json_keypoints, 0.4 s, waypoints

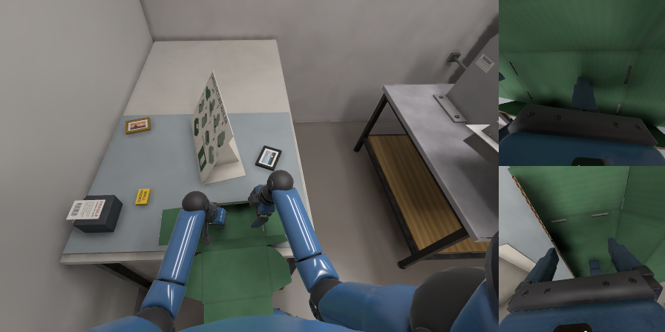R 479 -73 73, 8 33 -94, -100 1 -8, 94. L 464 50 26, 8 -26 -96, 27 93 -23, 0. Base. Camera 97 -8 870, 59 -7 -80, -12 -99 0
{"right": {"points": [468.9, -112.1, 185.5, 535.7, -73.8, 77.3, 422.1, -72.2, 67.8]}, "left": {"points": [453.9, 81.2, 141.1, 466.8, 59.5, 23.3, 461.3, 40.8, 27.9]}, "base": [0.0, 0.0, 0.000]}

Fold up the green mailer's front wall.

{"right": {"points": [484.0, -121.5, 176.7, 550.1, -83.2, 68.1, 436.5, -81.4, 59.4]}, "left": {"points": [454.5, 79.8, 125.7, 467.7, 58.5, 8.0, 462.2, 39.6, 12.5]}}
